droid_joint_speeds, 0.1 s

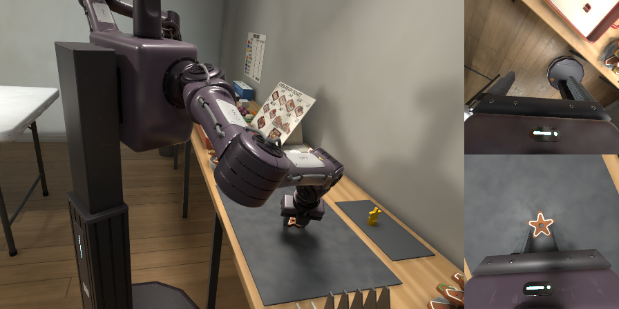R joints 107 119 -129 122 -53 0 -134, 319 -383 22, 34 32 -88, 68 -73 0, 43. L joints -2 129 3 116 -71 34 126, 384 402 255, 0 0 -100, 5 -100 0, 110. Torso joints 765. Base. Camera -368 -758 555, 66 64 -40, 72 -68 10

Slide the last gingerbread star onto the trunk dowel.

[0.00, -0.02, -0.01, -0.01, 0.00, 0.00, 0.01, 0.68, 0.00, 0.00, 0.00, 0.00, 0.00, 0.00, 0.00, 0.00, 0.000, 0.000, 0.000, 0.00]
